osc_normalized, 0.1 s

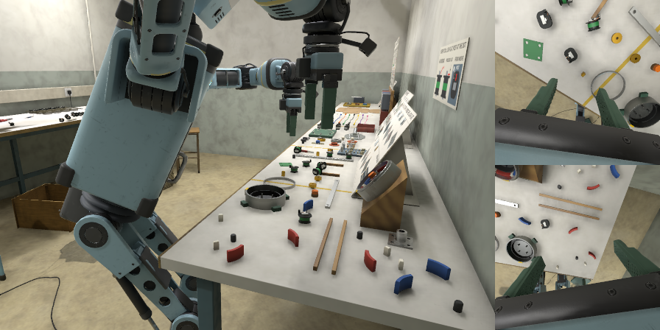R 382 -321 291, 0 0 -100, 0 -100 0, 110. L 445 215 166, 0 -1 -100, -3 -100 1, 63. Base. Camera 189 -965 385, 8 96 -28, 100 -8 0

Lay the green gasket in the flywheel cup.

[0.000, 0.000, 0.000, 0.000, 0.000, 0.000, -1.00, 0.009, 0.119, -0.081, -0.002, 0.000, -0.007, -0.14, 0.000, 0.000, 0.000]
